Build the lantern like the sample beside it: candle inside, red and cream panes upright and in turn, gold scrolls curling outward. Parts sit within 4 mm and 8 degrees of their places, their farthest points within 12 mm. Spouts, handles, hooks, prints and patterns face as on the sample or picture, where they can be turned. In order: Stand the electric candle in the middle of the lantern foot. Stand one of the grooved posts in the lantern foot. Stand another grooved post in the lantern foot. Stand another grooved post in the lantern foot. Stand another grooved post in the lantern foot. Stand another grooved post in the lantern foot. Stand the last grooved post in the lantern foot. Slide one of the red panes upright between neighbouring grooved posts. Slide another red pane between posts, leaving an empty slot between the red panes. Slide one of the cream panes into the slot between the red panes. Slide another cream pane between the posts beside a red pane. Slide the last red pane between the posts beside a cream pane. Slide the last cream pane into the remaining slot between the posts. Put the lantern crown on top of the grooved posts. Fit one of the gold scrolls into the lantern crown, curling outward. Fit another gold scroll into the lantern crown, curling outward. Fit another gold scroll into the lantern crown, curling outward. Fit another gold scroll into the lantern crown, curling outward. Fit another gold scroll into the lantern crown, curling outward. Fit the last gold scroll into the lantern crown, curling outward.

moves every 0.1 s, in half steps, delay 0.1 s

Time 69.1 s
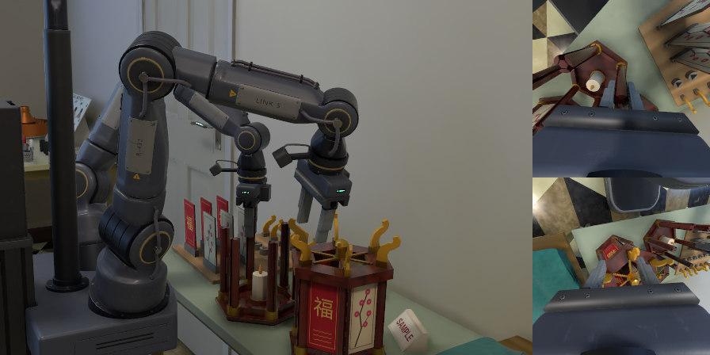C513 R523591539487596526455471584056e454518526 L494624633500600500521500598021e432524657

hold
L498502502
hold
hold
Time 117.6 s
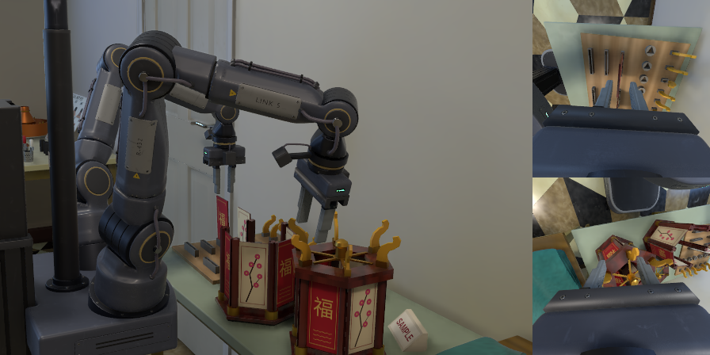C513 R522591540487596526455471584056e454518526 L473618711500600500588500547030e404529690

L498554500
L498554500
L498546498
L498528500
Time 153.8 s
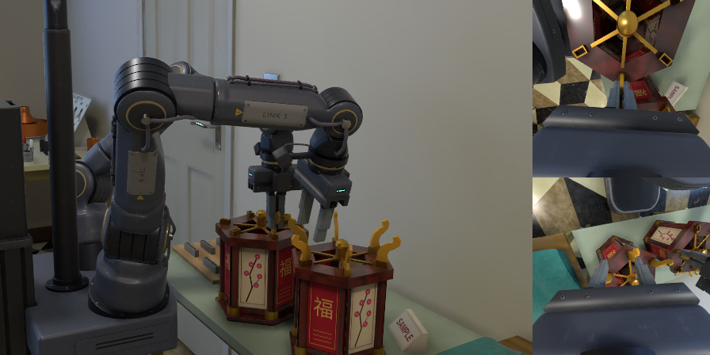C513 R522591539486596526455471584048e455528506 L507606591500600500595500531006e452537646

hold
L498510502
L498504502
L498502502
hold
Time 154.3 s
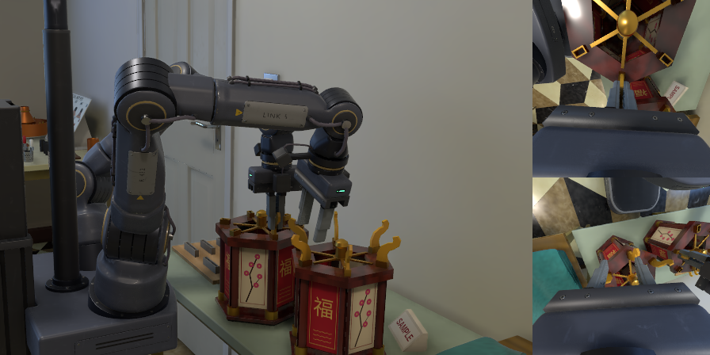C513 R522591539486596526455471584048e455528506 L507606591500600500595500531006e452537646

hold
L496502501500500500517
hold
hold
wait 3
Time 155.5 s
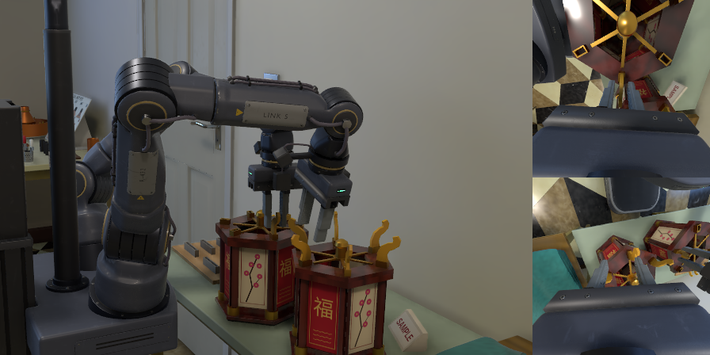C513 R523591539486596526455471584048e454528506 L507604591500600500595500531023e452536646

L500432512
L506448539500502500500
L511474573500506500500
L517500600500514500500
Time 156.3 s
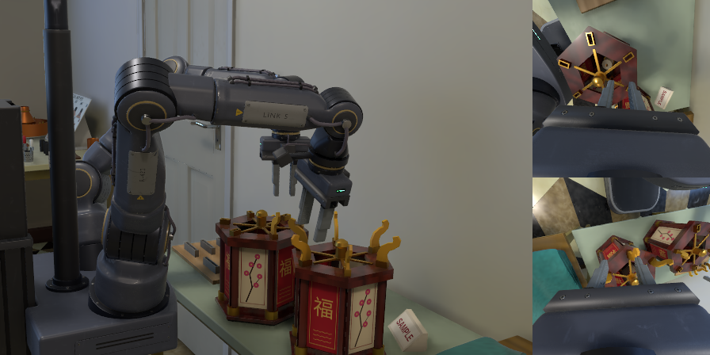C513 R522591539486596526455471584048e455528506 L513595618500600500599500512026e446534660

L518534614500562498500e498528566
L518536614500566500500e502536563
L520540619502568500500
L518542614500566500500
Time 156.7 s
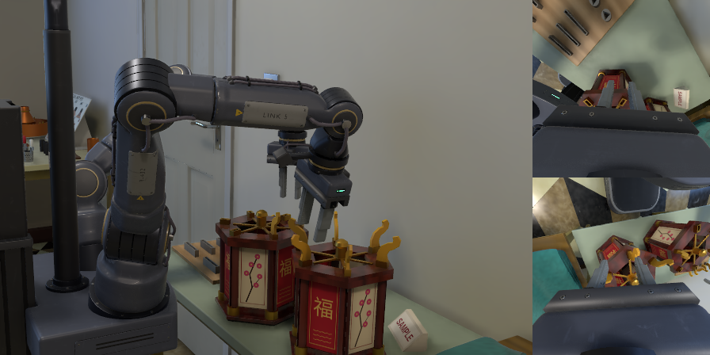C513 R523591539486596526455471584048e454528506 L518604647500600499592500461026e445540675

L518544614500564500500
L518544614500560498500
L519546612500554498500
L517550608500544500500
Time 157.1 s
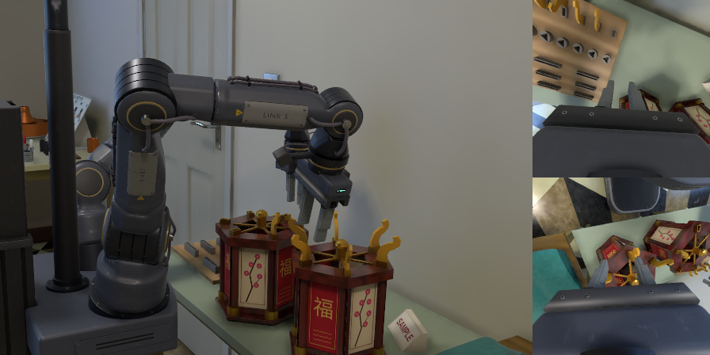C513 R523591539486596526455471584048e454528506 L522614672500600499565500424026e445549686

L518554606502534500500
L517560600502520498500
L513560583500508498500
L507560558
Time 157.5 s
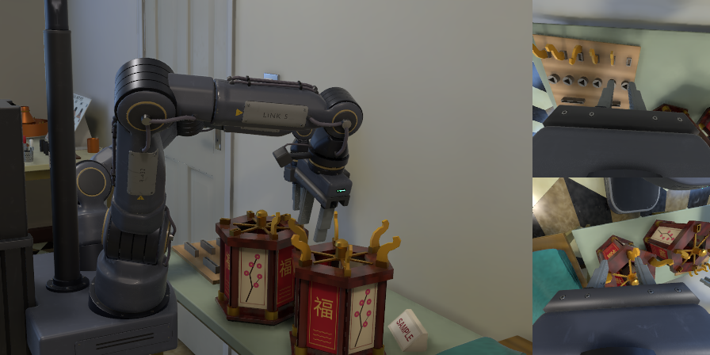C513 R523591539486596526455471584048e454528506 L527626694499600500548500412026e448560693

L503558531
L498498502
hold
hold
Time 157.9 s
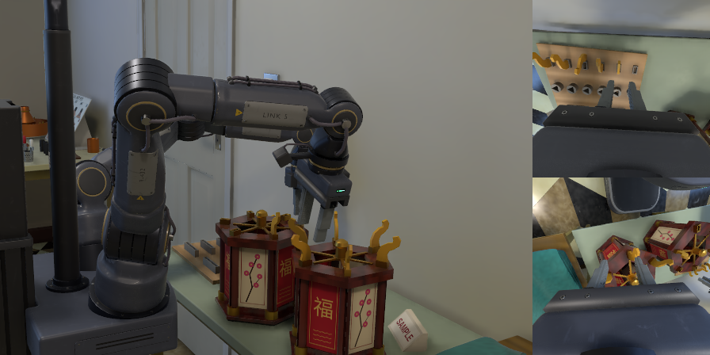C513 R522591539486596526455471584048e454528506 L527630698500600500548500412026e449563694

hold
hold
L489498494500490500500
L481500491500476500500
L481500493500454500500
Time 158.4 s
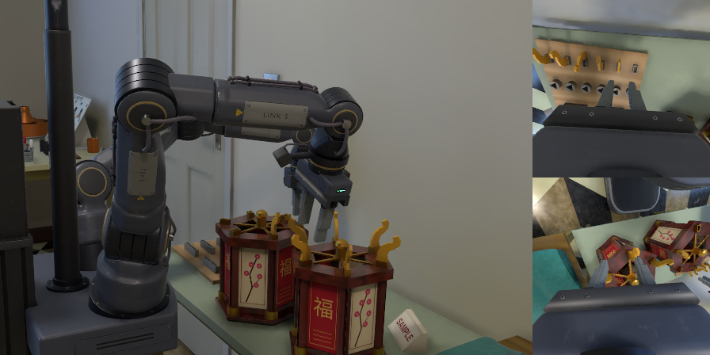C513 R523591539486596526455471584048e454528506 L527630697500600500550500413026e449563695

L485502494500434500500
L487504494500422500500
L490506496498416500500
L492506501500416500500
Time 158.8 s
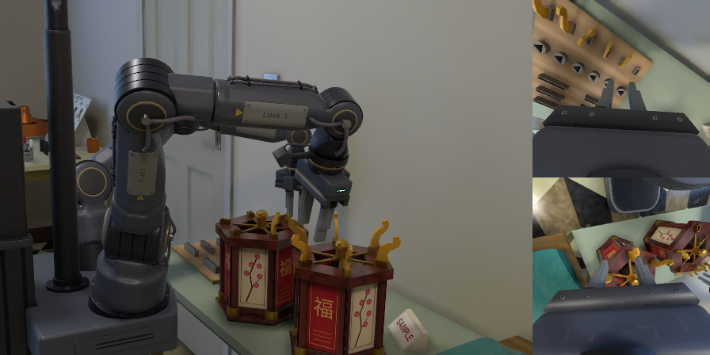C513 R522591539486596526455471584048e454528506 L523631696500600500587500451026e446559695

L494508501500414500500
L496508501500414500500
L500508502500416500500e505500495
L501508504500416500500e507502495
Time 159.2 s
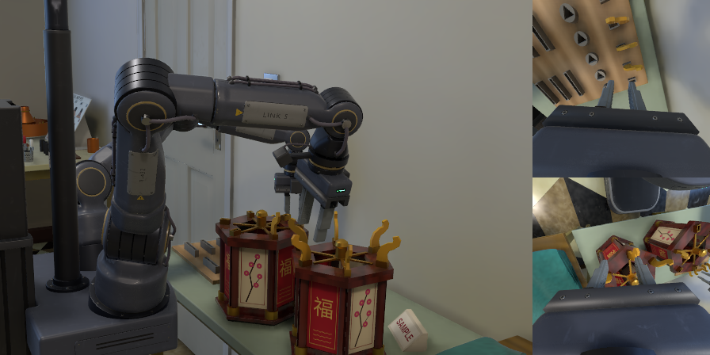C513 R522591539486596526455471584048e454528506 L523633696500600500599500513026e446557693

L501510506500416500500e507500491
L503510505500416500500e510500487
L505510505500416500500e512504490
L505510507500414500500
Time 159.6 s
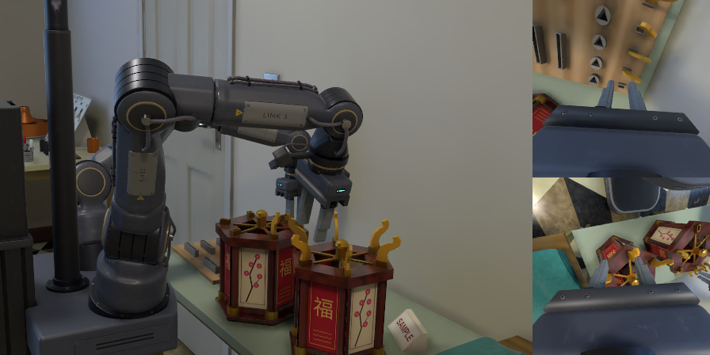C513 R522591539486596526455471584048e454528506 L524635697500600500572500569026e447556691

L505510507500414500500
L505508507500416500500
L507506507500416500500
L507504507500420500500
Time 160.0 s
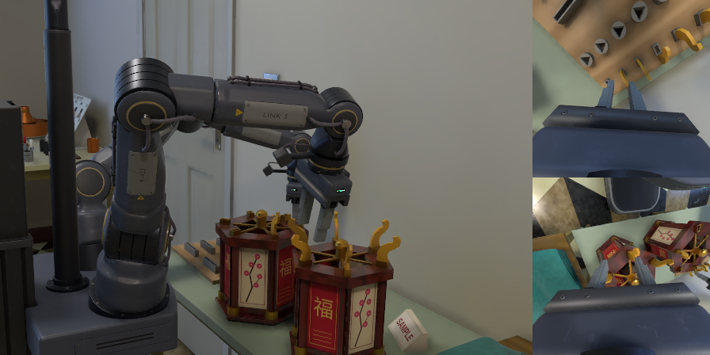C513 R522591539486596526455471584048e454528506 L525637698500600500517500599026e450557689

L505504505500426500500
L504502503500438500500
L503502505500450500500
L503500505500466500500
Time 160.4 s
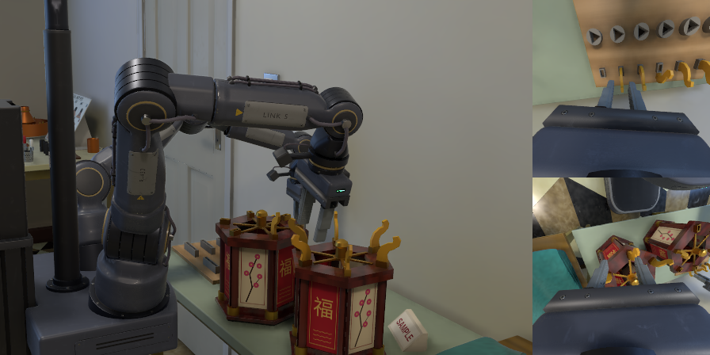C513 R522591539486596526455471584048e454528506 L527638700500600500465500594026e453558686

L504500503500480500500
hold
L498500500500498498500
L498498502
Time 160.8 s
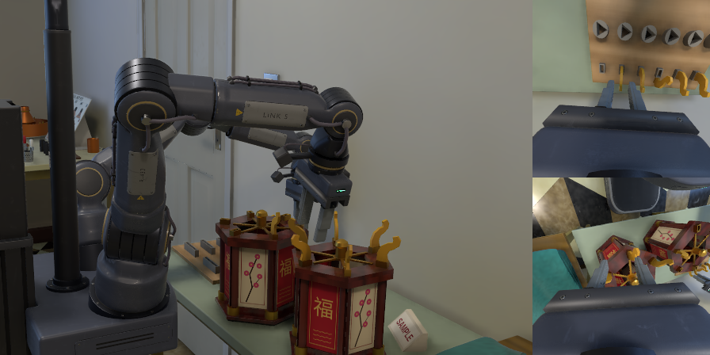C513 R523591539486596526455471584048e454528506 L528639700500600500454500589026e454559685

hold
L498502502
L498518500
L498536500500502502500
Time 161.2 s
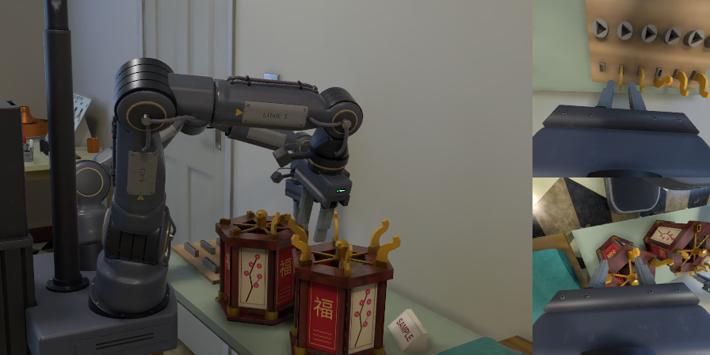C513 R522591539486596526455471584048e454528506 L528639700501600500453500588026e454558685

L498548500
L498550502
L496540499
L498526500
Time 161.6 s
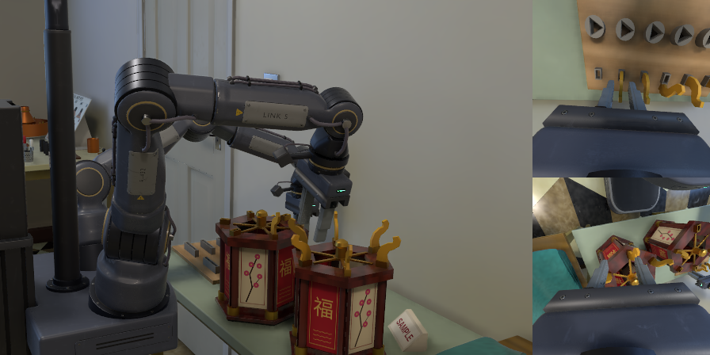C513 R523591539486596526455471584048e454528506 L528650700499600500454500589026e456563686

L498512502
L498502502
hold
hold
L498498500500500500475
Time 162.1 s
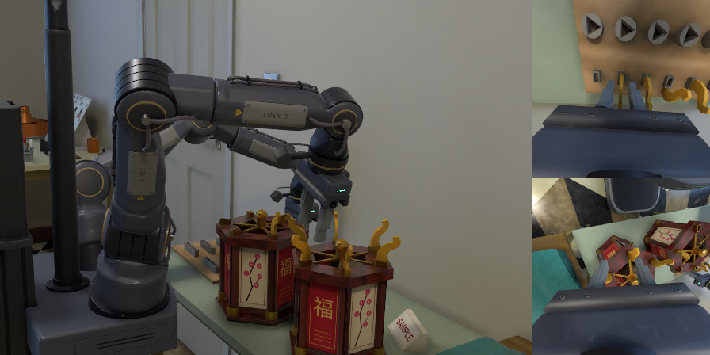C513 R522591539486596526455471584048e454528506 L528652700499600500454500589026e456564686

hold
hold
hold
hold
hold
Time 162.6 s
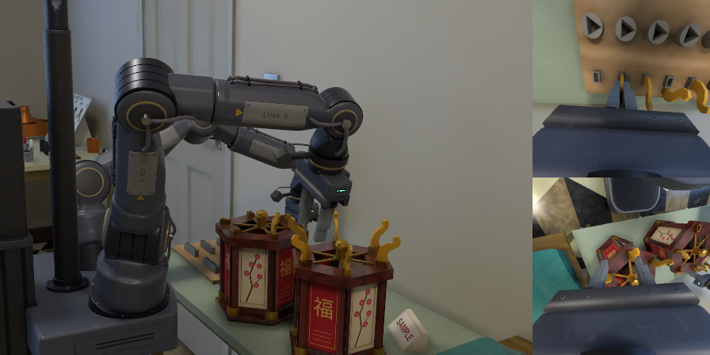C513 R522591539486596526455471584048e454528506 L528652700499600500454500589006e457564686

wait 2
L498476500
L495452495
L488426474500506498500e477452494
L478412450500514500500e467438489
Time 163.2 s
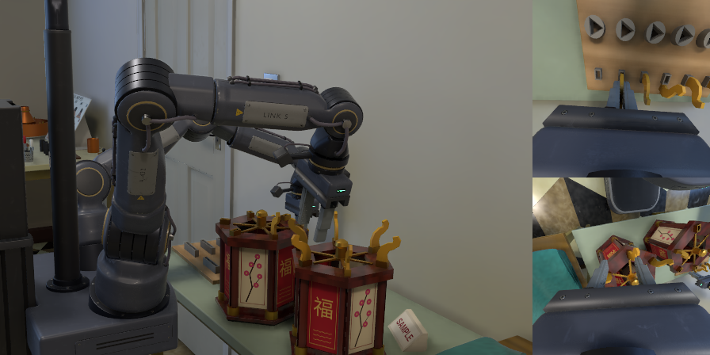C513 R523591539486596526455471584048e454528506 L528647700500600500454500589006e455562685

L469402430500532500500
L464406419500552500500
L463416415500570502500
L463424415500580502500
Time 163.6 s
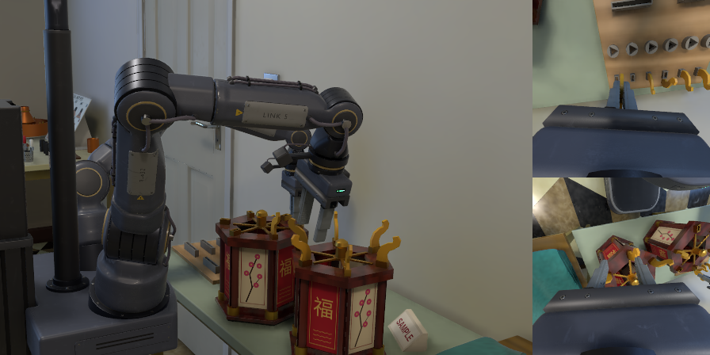C513 R522591539486596526455471584048e454528506 L522628686500600501476500597006e446546682

L466436422500584502500
L467442426500586500500
L467446428500588500500
L469452430500588502500
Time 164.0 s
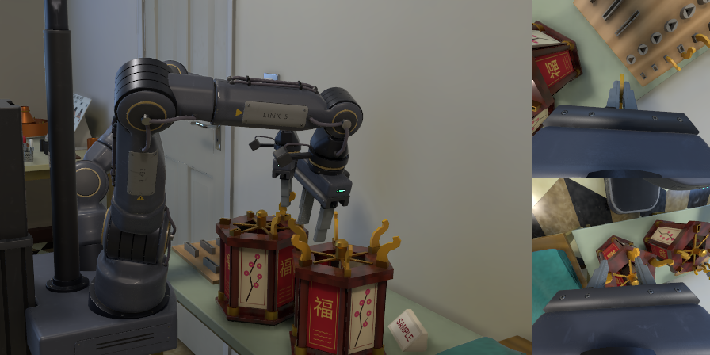C513 R523591539486596526455471584048e455528506 L515613668500600501538499593006e439537679

L469454428500588502500e486490498
L469458430498586500500
L467460428498588500500
L467462426500586500500
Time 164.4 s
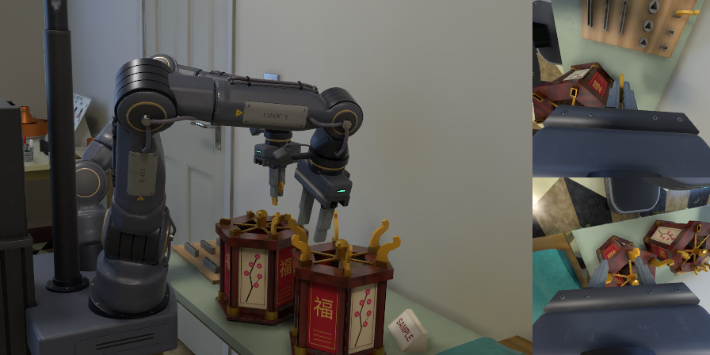C513 R523591539486596526455471584048e455528506 L508603653500600501587499550006e435534678

L466462422500586500500
L465462417500586500500
L458464406500584500500
L454466395500584500500
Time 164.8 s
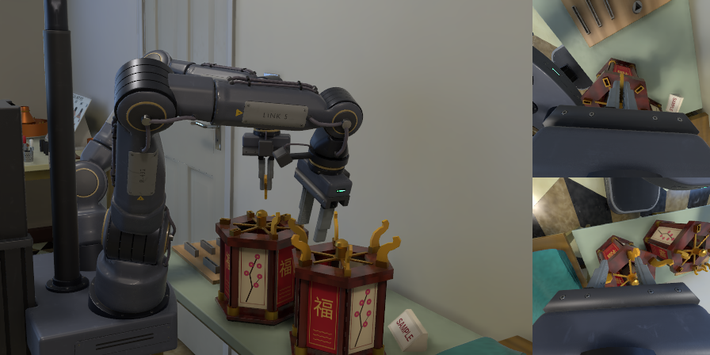C513 R522591539486596526455471584048e455528506 L501595636501600501599499487006e433531675

L451474389500572502500
L451482387500554502500
L454496392500532500500
L457512402498514500500
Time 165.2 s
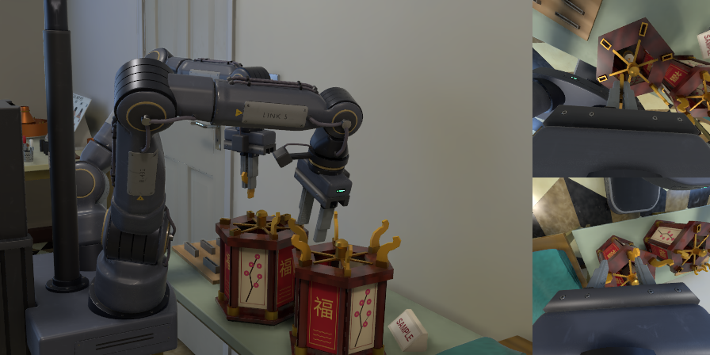C513 R522591539486596526455471584048e455528506 L492590612500600501579500438006e437530668

L468532432e524506474
L482546463e522512487
L492542487
L494532497500500500500
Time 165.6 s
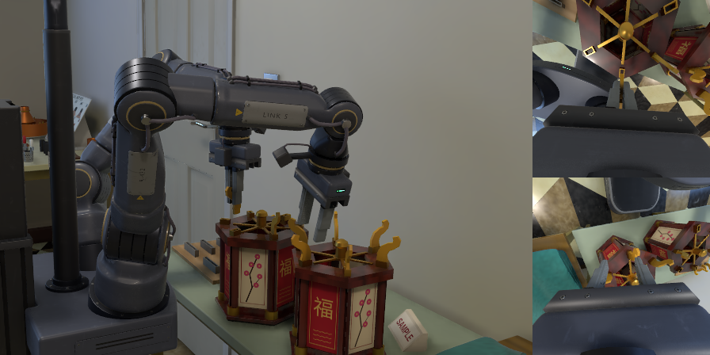C513 R522591539486596526455471584048e455528506 L485596596500600500574500433006e441531661

L496514501
L498504502
hold
hold
hold
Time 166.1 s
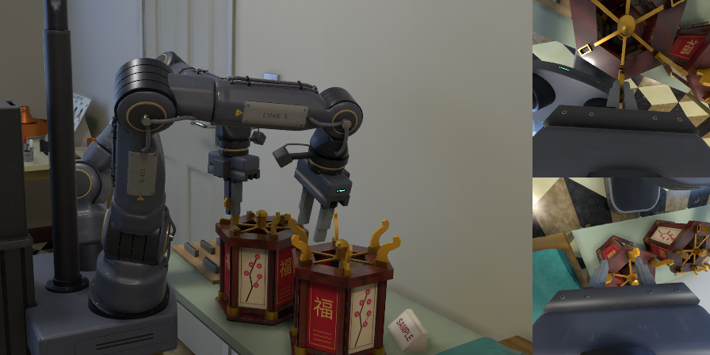C513 R522591539486596526455471584048e455528506 L485600596500600500574500433006e442532661

L498506500500500498500
L498512500
L498516500
L498516502
L498516502
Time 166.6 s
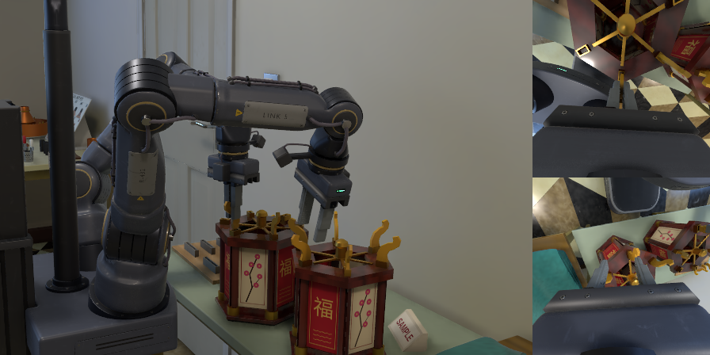C513 R522591539486596526455471584048e455528506 L485603596501600501574500433006e443532661

L498518502
L498520500
L498522500
L498518502
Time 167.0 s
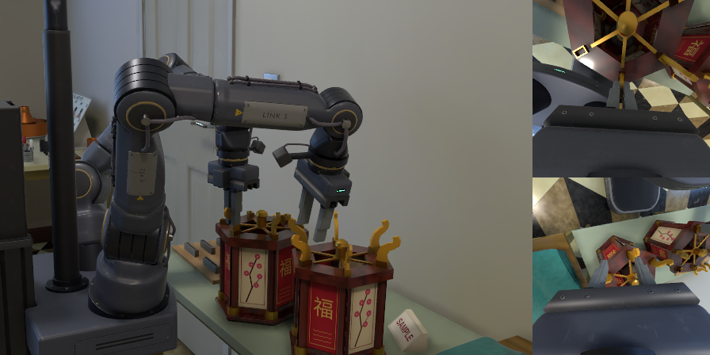C513 R522591539486596526455471584048e455528506 L485606596501600501574500433006e444533661

L498516502
L498510502
L498504502
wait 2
L498504502500500500516
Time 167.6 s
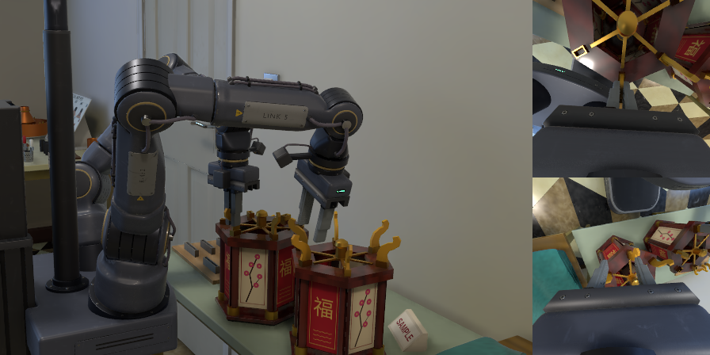C513 R522591539486596526455471584048e455528506 L485606596501600501575500433006e444533661

hold
hold
hold
hold
hold
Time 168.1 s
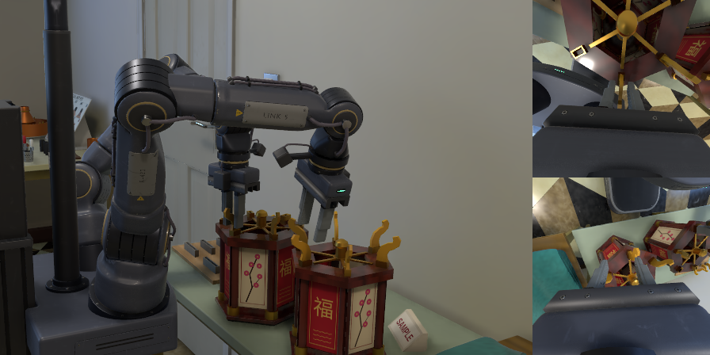C513 R523591539486596526455471584048e455528506 L485607596500600501575500433022e444533661

hold
hold
L498476502500500498504
L498452502
L497436504
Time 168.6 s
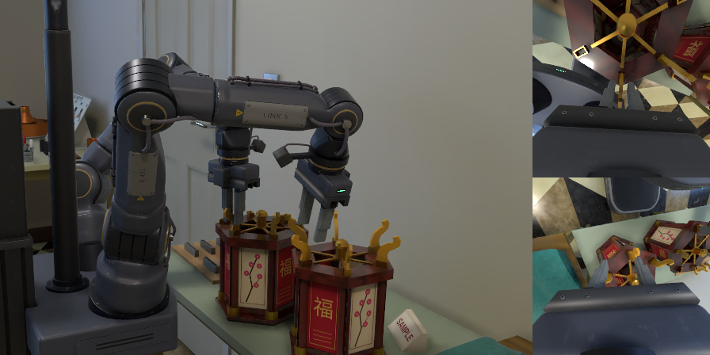C513 R523591539486596526455471584048e455528506 L485603596501600501575499433022e443532661

L502432514
L511452544500496500500
L522478576500488500500
L530500602500470502500
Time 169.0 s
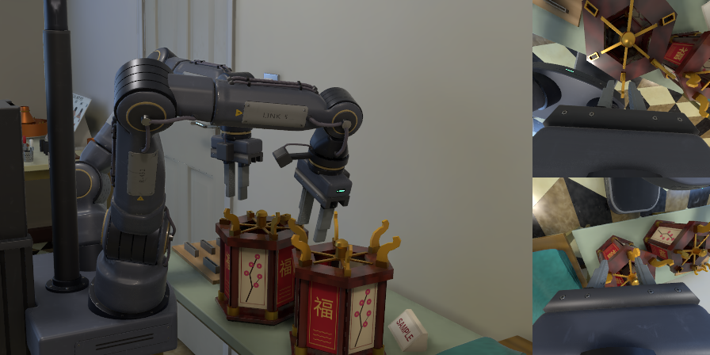C513 R522591539486596526455471584048e455528506 L487592602501600501576499435026e439530663

L534514615500450500500
L534524615500432500500e477504543
L531526608500420500500
L529526600500414500500
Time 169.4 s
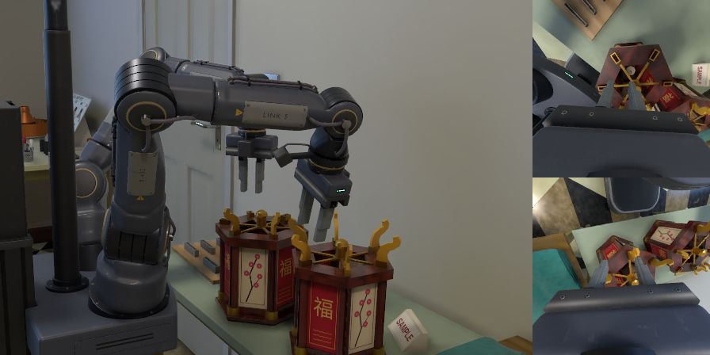C513 R522591539486596526455471584048e455528506 L495595626500600501596500471026e433530672

L526524589500414500500
L523522583500414500500
L524524581500414500500
L522524578500414498500
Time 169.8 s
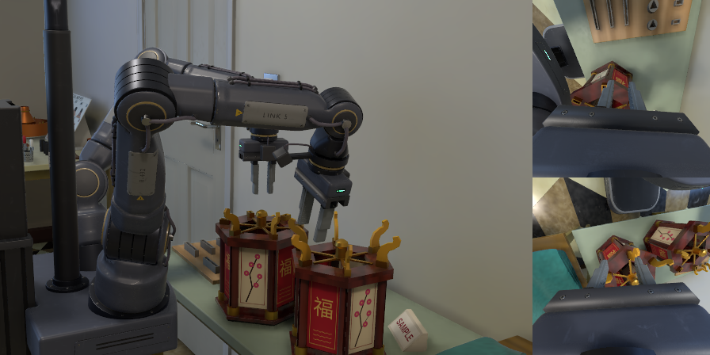C513 R522591539486596526455471584048e454528506 L501601646500600500594500535026e430530676

L522524576500412498500
L522524576500414500500
L522526576500416500500
L524528581500414500500
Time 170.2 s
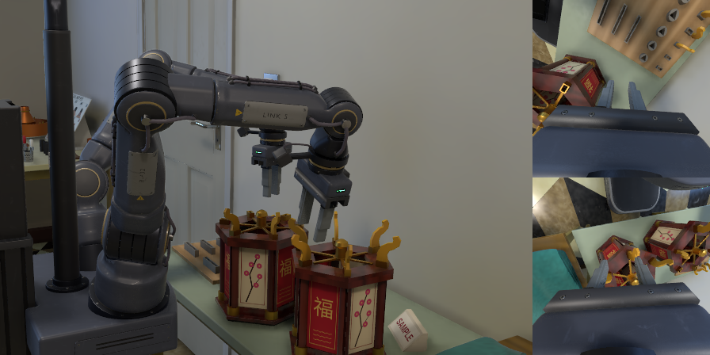C513 R522591539486596526455471584048e454528506 L506606662499600500553500585026e431531678

L525530585500414500500e522522516
L526536591502416498500e525528518
L529542598502418498500
L532546606500424498500
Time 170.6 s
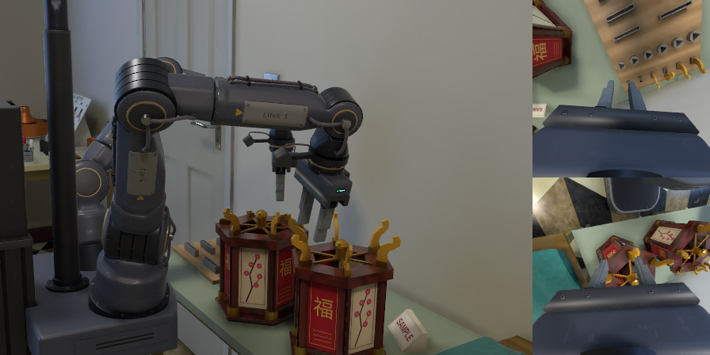C513 R522591539486596526455471584048e454528506 L513614681500600500491500600026e436536681

L533552609500438498500
L530556602500464500500
L526560591500484500500
L518562564
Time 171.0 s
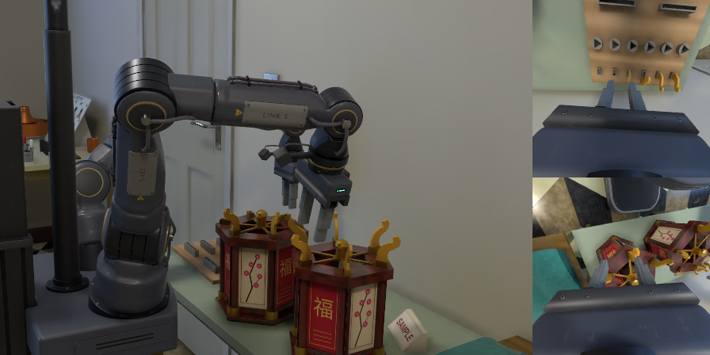C513 R523591539486596526455471584048e454528506 L520626704499600500454500589026e444548686

L509560534502500498500
L502548514
L500530502
L498512498
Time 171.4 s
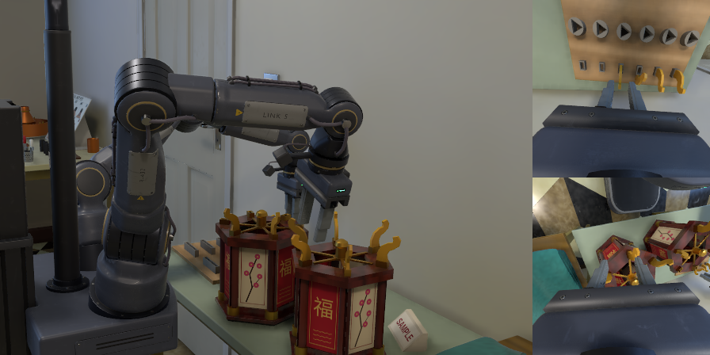C513 R522591539486596526455471584048e454528506 L522638711500600500453499588026e449557689

hold
L498498500
hold
L498502500
L498516500498498500500
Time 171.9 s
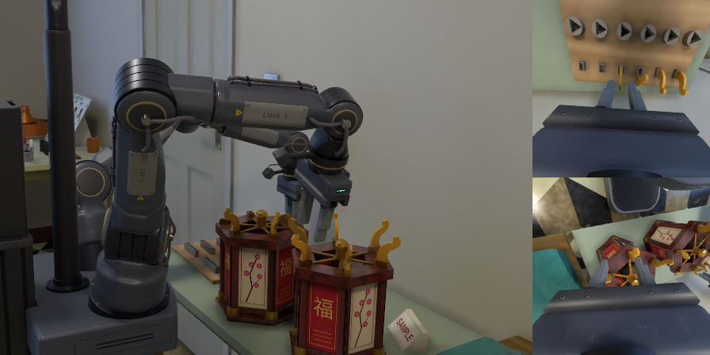C513 R522591539486596526455471584048e454528506 L522639711500600501453499588026e450558690

L498536500
L500550500
L498552500
L498542500
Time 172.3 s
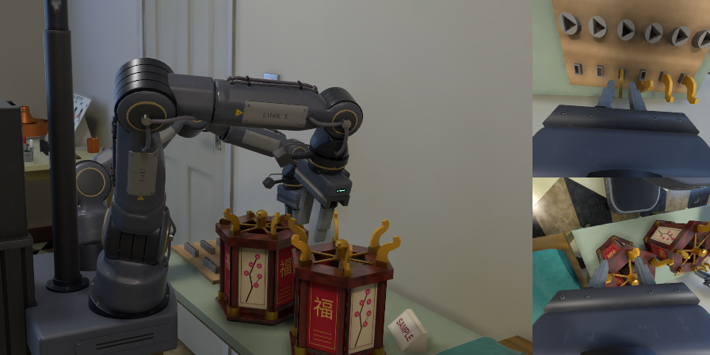C513 R523591539486596526455471584048e454528506 L522647711500600500453500588026e451561690

L498526502
L498512500
hold
L498498500
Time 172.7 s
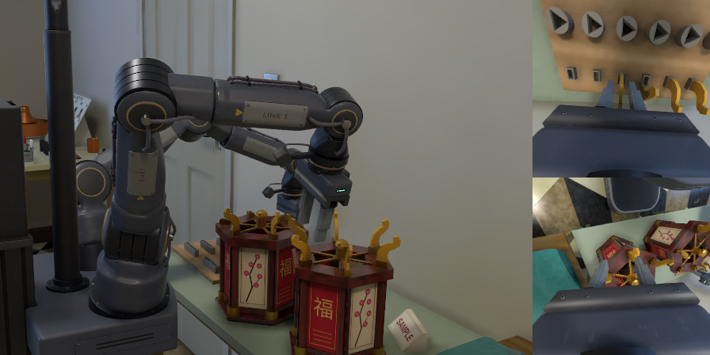C513 R522591539486596526455471584048e454528506 L522652711500600500453500588026e452564691

hold
L498498500500500500474
hold
hold
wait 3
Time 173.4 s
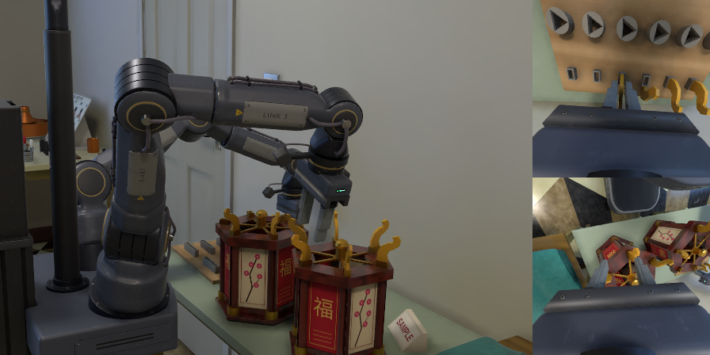C513 R522591539486596526455471584048e454528506 L522652711500600500453500588006e452564691

hold
hold
L498478500
L499452496
L498428477500502500500
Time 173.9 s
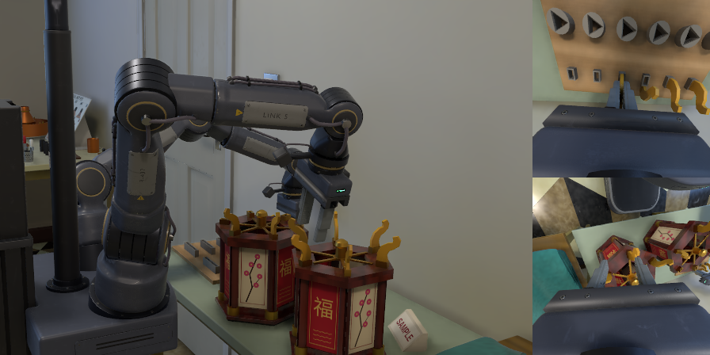C513 R523591539486596526455471584048e454528506 L522652711500600500453500588006e452563691

L497412455500504500500
L499410431500510500500
L500414413500516500500e482448471
L499422403500520500500
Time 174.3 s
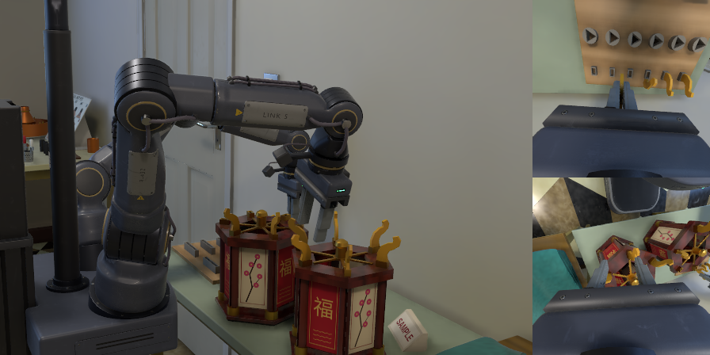C513 R522591539486596526455471584048e454528506 L522634702500600500456500590006e449552686

L498428396500524500500
L497434392500530502500
L497436390498532502500
L499442392498534500500
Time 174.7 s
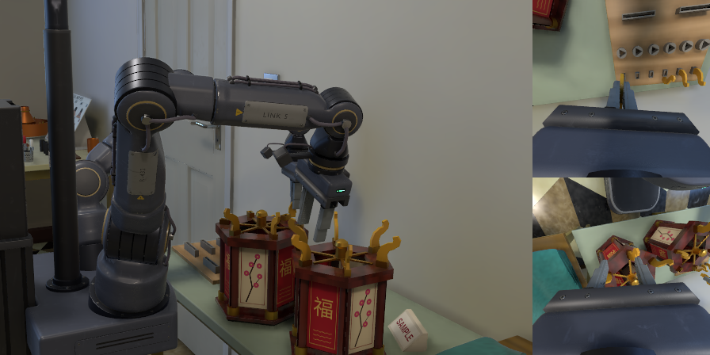C513 R522591539486596526455471584048e454528506 L522618679500600500473500596006e446542678

L499444389500534500500
L498446386500534500500
L498446384500532500500
L498450384500528500500
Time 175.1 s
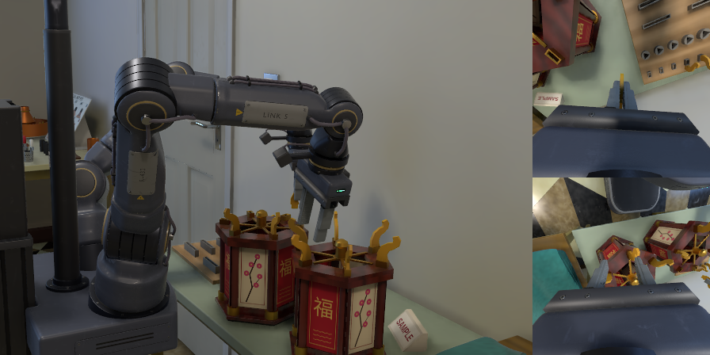C513 R523591539486596526455471584048e454528506 L523606655500600500498500600006e446537669

L498454386500524500500
L498460386500520500500
L498464384500514500500
L499476394498508500500
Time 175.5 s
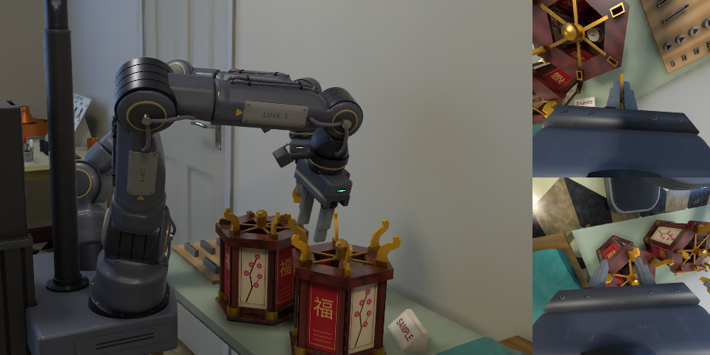C513 R523591539486596526455471584048e454528506 L523596629500600501517499599006e449536656

L498490409498504500500
L497514441
L497534467
L498536488
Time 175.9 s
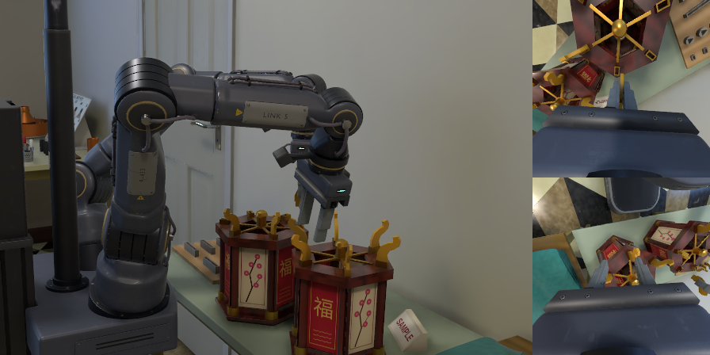C513 R523591539486596526455471584048e454528506 L523594610499600501521500598006e453538645

L498528498e507510505
L498514502e505508507
hold
hold
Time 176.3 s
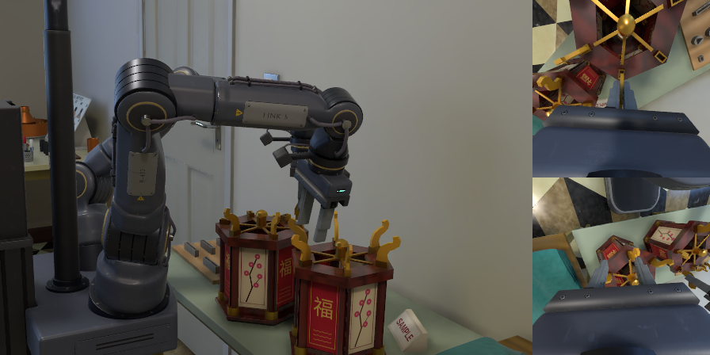C513 R523591539486596526455471584048e454528506 L523600608499600500521500598006e454539646

hold
L498504502
L498510502
L496514501
